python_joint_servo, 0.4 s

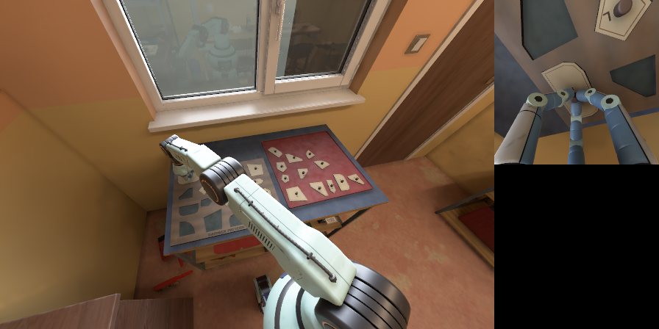R joints -33 75 32 -6 62 -91, 593 391 26, 8 3 -100, -58 81 -2, 8, tips 0 -13 146, 7 4 145, -13 7 147. Torso joints 289. Base. Head -13 52. Camera 45 193 754, 61 -14 -78, -22 -98 0
arm.servo_j([-0.570, 1.309, 0.564, -0.097, 1.088, -1.586])
arm.gripper.move(0.008)
arm.move_thumb(0.000, -0.013, 0.146)
arm.move_index(0.007, 0.004, 0.145)
arm.move_middle(-0.013, 0.007, 0.147)
torso.move(0.289)
base.move(0.000, 0.000, 0.000)
head.move(-0.222, 0.900)

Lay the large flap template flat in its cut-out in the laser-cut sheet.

arm.servo_j([-0.570, 1.279, 0.598, -0.096, 1.085, -1.587])
arm.gripper.move(0.028)
arm.move_thumb(0.000, -0.022, 0.147)
arm.move_index(0.017, 0.010, 0.146)
arm.move_middle(-0.020, 0.011, 0.147)
head.move(-0.222, 0.898)
